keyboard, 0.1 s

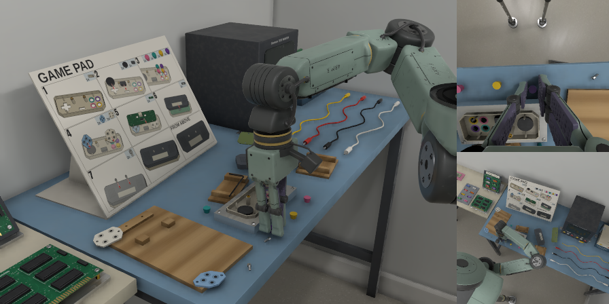R 87 460 732, 7 100 -5, -58 0 -82, 19. Base. Camera 487, 0 41 91, 100 0 0

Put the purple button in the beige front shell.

-
